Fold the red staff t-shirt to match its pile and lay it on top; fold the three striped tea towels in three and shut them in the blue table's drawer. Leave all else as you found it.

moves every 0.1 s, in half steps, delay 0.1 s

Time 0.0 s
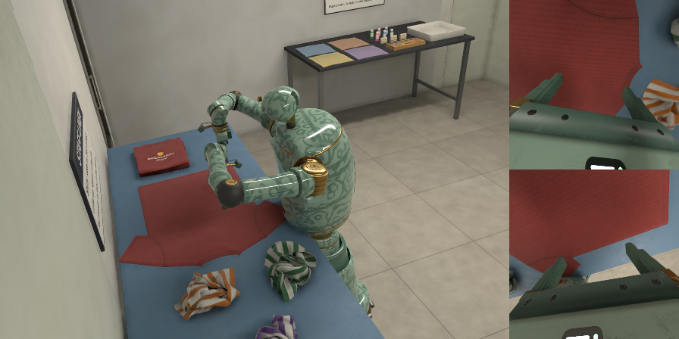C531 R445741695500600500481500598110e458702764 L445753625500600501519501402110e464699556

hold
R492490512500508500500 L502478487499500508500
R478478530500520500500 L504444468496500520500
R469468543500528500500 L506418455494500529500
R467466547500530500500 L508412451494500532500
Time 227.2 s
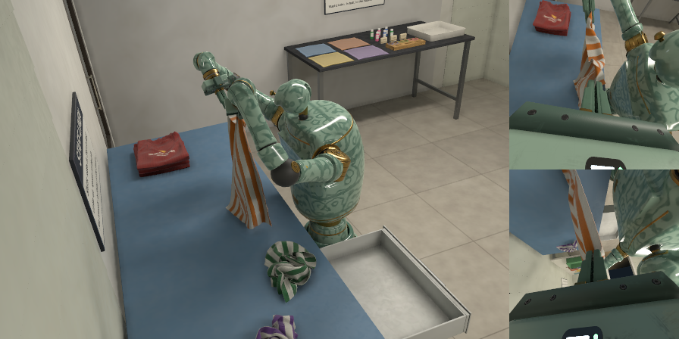C531 R458675680537576446585496553002e458677762 L474662627488568572599500517002e510681553

R489458518519526515500 L505510490497480500500e511508488
R490460516518526514500 L505510490497482500500
R495474510511516509500 L503506495497488500500
hold
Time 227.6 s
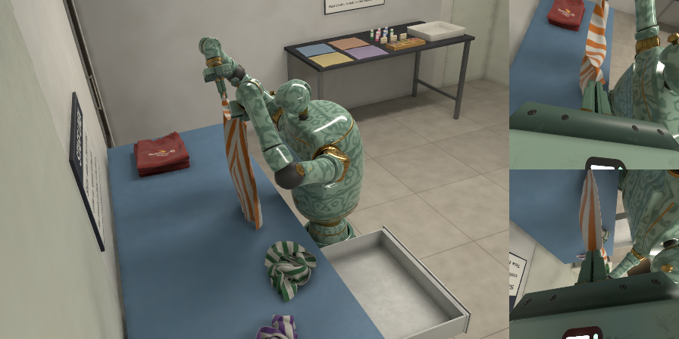C531 R455666683519586452594499535002e464667760 L475665625478570568595500531002e513682550

hold
hold
hold
R503498500500502500500
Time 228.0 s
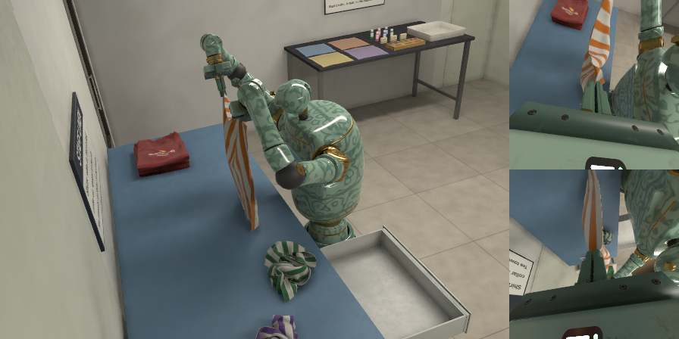C531 R455665684516587453594500533002e464666759 L475665625477571567595500533002e513682550

hold
R501500502500500500500
hold
hold
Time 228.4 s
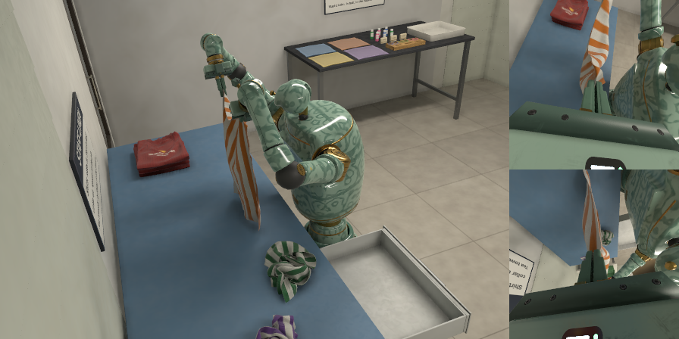C531 R455665684516587453595500532002e464666759 L475665625477571567595500532002e513682550

hold
hold
hold
hold
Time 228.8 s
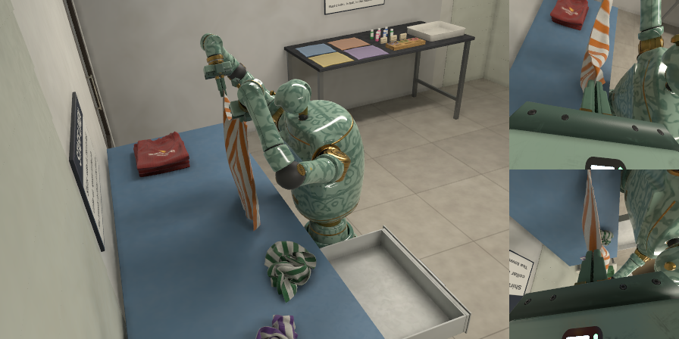C531 R455665684516587453595500533002e464666759 L475665625477571567595500532002e513682550

hold
hold
hold
hold
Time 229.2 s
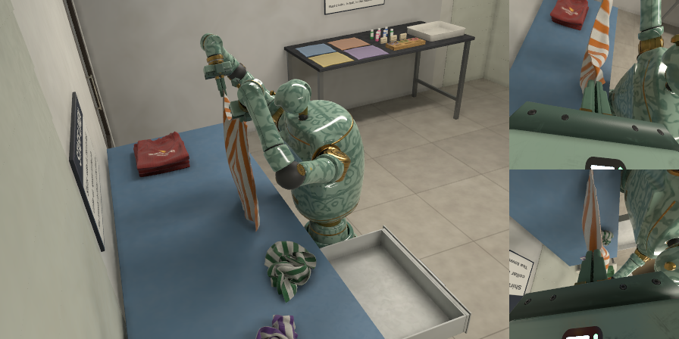C531 R455665684516587453595500533002e464666759 L475665625477571567595500532002e513682550

hold
hold
hold
hold
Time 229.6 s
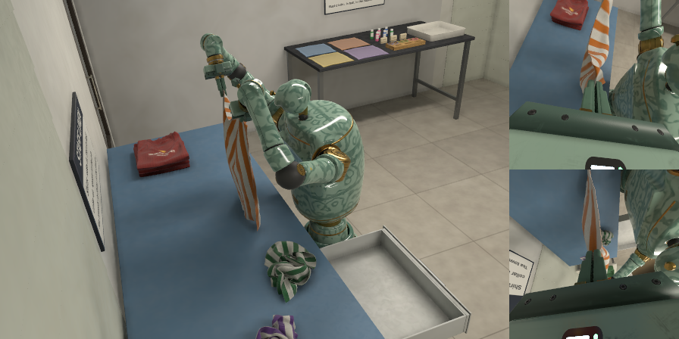C531 R455665684516587453595500533002e464666759 L475665625477571567595500532002e513682550

hold
hold
hold
hold
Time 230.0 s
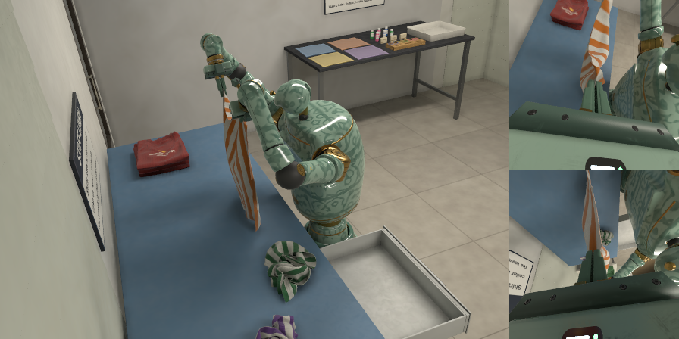C531 R455665684516587453595500533002e464666759 L475665625477571567595500532002e513682550

hold
hold
hold
hold
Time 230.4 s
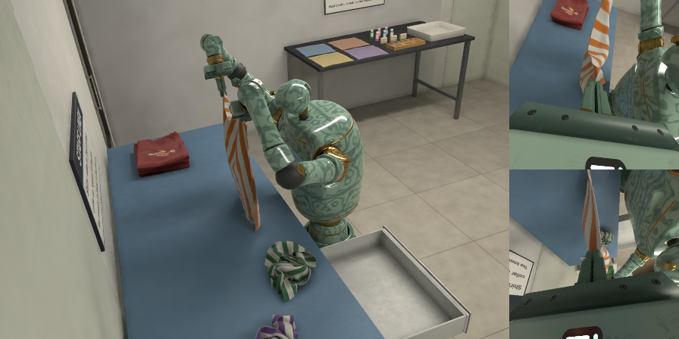C531 R455665684516587453595500533002e464666759 L475665625477571567595500532002e513682550

hold
hold
hold
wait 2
R500498503503500500500 L503500497
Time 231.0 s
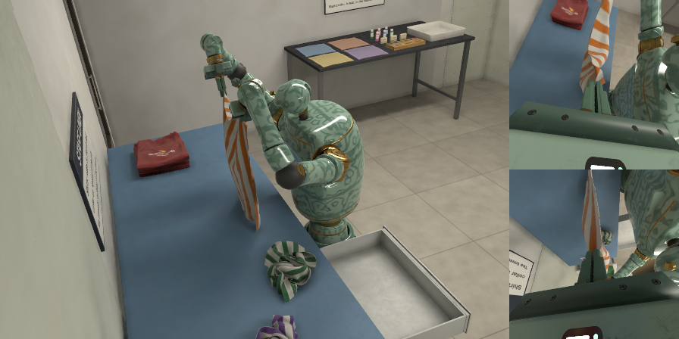C531 R455665684516587453595500533002e464666759 L475665625477571567595500532002e513682550

R500496506507500502500 L505498493497500500500
R499496508511500504500 L505498488496500498500
R499498511512500505500 L505496488496500498500
R499498511512500505500 L505498488496500498500
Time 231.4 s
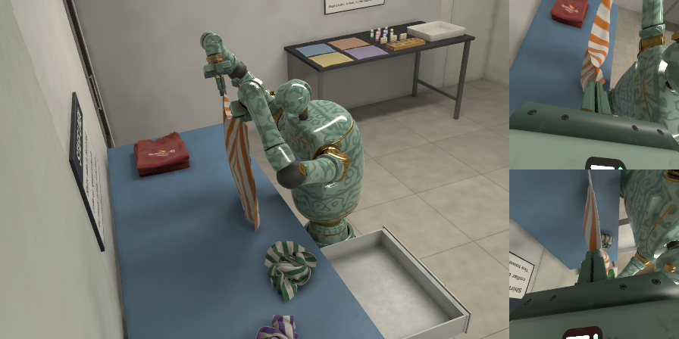C531 R455665685515590458594500533002e465664758 L476665623478572565595500532002e514681550

R498498510511500504500 L505498490496500498500
R498498507508500503500 L503498492496500498500
L503498495
R501498502
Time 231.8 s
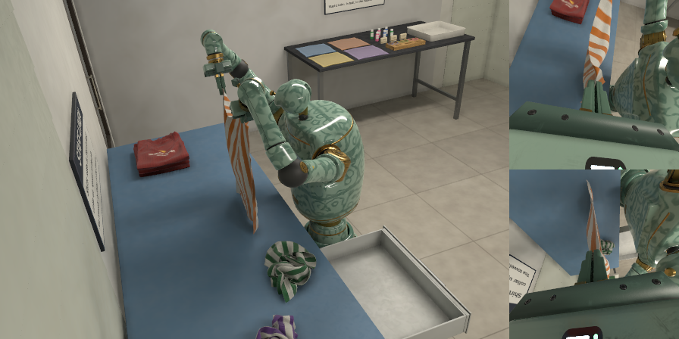C531 R454664687512593464594500533002e467661756 L476665621478574564595500532002e515680550

hold
hold
hold
hold
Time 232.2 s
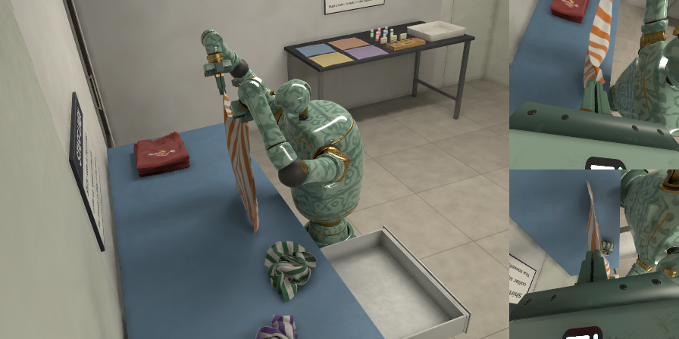C531 R454664687512593464594500533002e467661756 L477665621478574563595500532002e515680550

hold
hold
hold
hold
